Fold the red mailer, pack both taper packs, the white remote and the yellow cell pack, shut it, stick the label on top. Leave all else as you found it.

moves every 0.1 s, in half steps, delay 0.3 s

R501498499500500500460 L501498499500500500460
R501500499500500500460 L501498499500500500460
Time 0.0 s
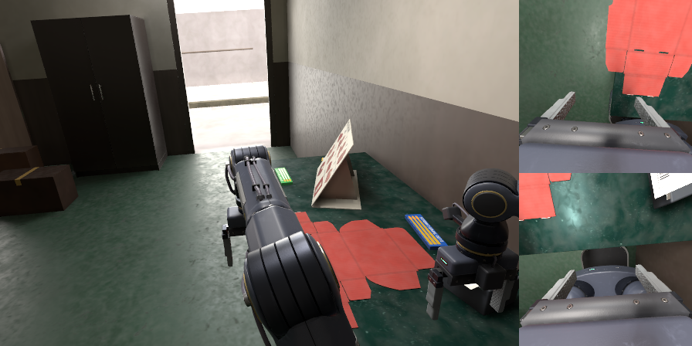C521 R585619364500600500600500509110e648556317 L491614402500600500600500509110e505564325

R501500499500500500460 L501498499500500500460
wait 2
R501498499500500500460 L501498499500500500460
R501498499500500500460 L501498499500500500460
R501498499500500500460 L501498499500500500460
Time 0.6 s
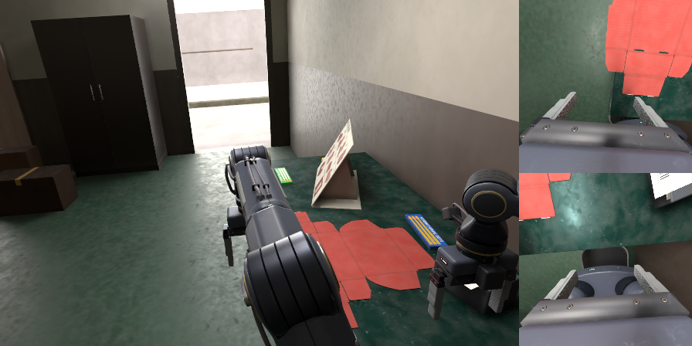C521 R585619364500600500600500509097e648556317 L491614402500600500600500509099e505564325

R501500499500500500460 L501498499500500500460
R500500497500500500460 L501498499500500500460
hold
hold
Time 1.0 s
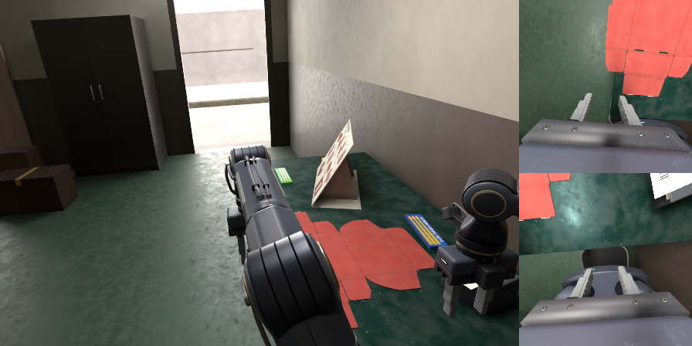C521 R585619364500600500600500509040e648556317 L491614402500600500600500509041e505564325

hold
hold
hold
hold
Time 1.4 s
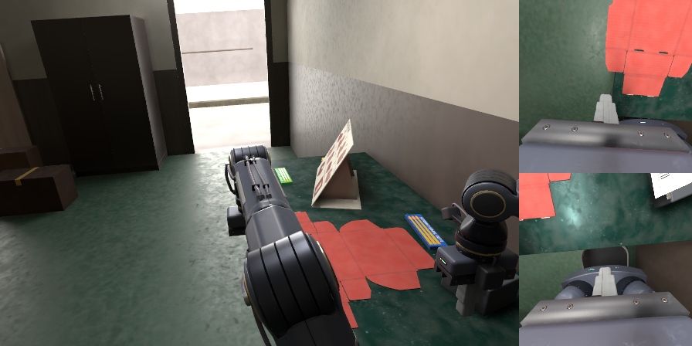C521 R585619364500600499600500509000e648556318 L491614402500600500600500509000e505564325

R503498497 L501498496
hold
R503498497
L503498497
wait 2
R501494499 L501492499
R501480499e501482499 L501480499e500482500
R501464499e501464499 L501464499e500464500
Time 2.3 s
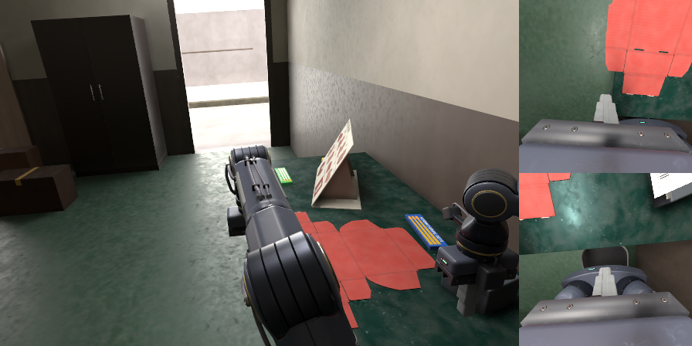C521 R585618364500600500600500509000e648556317 L491614401500600500600500509000e505564325

R501450499e501454499 L501450499e500452500
R501446499e500454500 L501444499e501454501
R501446499e500456500 L501444499e501456501
R501454499e500456500 L501452499e500458500
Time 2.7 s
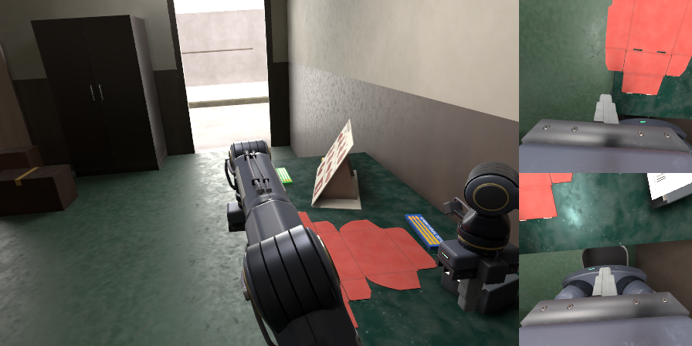C521 R585615364500600500600500509000e648552317 L492610401500600500600500509000e505561325

R501456499e500456500 L501456499e500456500
R500460497e500456500 L501462499e499454499
R500474497e500462500 L501474499e499460499
R501488499
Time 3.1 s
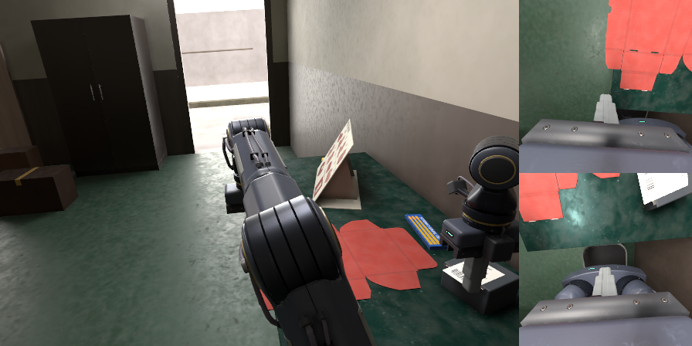C521 R585604364500600500600500509000e648543317 L492599401500600500600500509000e505551325

hold
hold
hold
hold
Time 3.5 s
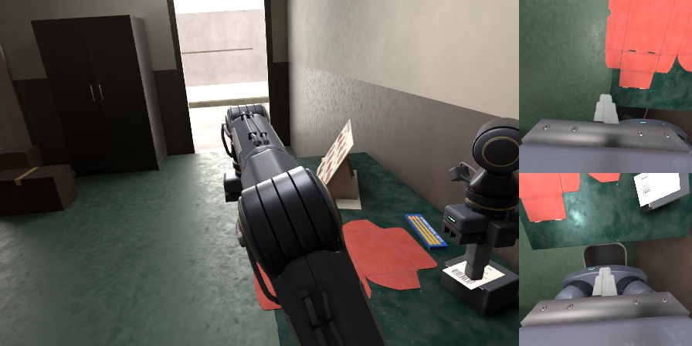C521 R585599364500600500600500509000e648536317 L492594401500600500600500509000e505544325

B500501499
B498504496
B495508490
B492514482
